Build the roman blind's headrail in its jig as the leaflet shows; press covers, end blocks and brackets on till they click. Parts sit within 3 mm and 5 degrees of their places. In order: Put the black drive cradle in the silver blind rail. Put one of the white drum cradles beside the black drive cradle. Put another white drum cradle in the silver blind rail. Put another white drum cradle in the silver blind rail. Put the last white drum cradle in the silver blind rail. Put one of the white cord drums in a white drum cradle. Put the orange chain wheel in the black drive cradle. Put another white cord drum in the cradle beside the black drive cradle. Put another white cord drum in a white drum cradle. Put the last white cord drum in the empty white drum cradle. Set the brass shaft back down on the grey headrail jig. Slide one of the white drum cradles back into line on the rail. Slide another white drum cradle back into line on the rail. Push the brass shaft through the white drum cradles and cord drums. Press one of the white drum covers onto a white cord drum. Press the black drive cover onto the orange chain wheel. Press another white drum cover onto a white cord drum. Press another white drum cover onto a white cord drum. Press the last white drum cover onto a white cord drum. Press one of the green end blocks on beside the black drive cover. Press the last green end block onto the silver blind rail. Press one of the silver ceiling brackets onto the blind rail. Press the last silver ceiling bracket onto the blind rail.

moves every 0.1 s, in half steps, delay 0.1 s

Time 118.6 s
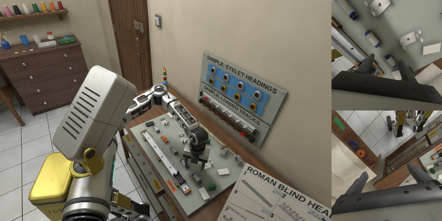C540 R499640266500600500489500599110e465618211 L531696378499600499597501475067e488628434

L559498532502436499500
L551502528500442500500
L543504524500454500500
L529512517502470499500
L515518509502484499500
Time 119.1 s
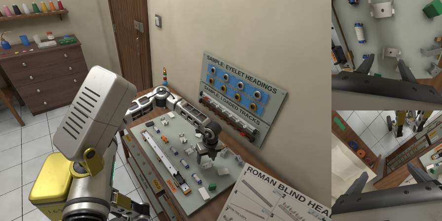C540 R499640266500600500489500599110e465618211 L546696386499600500595501530067e491629430

L505514503
hold
L500500500499500498500
hold
L500500500500500500500
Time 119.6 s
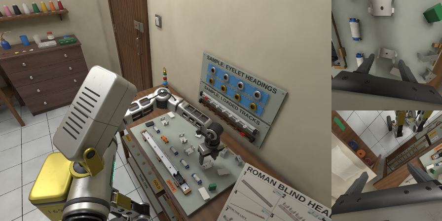C540 R499640266500600500489500599110e465618212 L548699387500600500593500538067e492630430

L500502500
L500514500
L500528500
L500534500
L500532500
